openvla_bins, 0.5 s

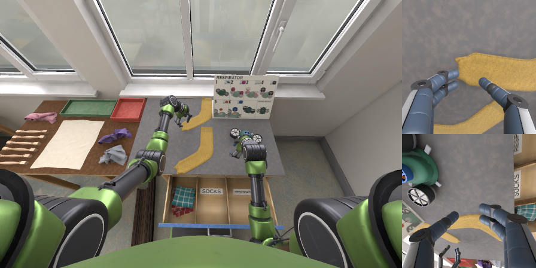R 185 84 802, -20 32 93, -28 89 -37, 36, tips 0 -27 145, 12 26 146, -12 26 146. L -115 -78 982, 0 54 84, 83 -47 30, 35, tips 0 27 145, 12 -26 146, -12 -26 146. Base. Head 0 57. Camera 1601, 0 -54 -84

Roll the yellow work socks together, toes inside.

135 128 127 129 130 130 73 128 128 128 128 128 128 128 128 128 131 127 133 127 127 129 72 128 128 128 128 128 128 128 128 128 128 128 128 128 128
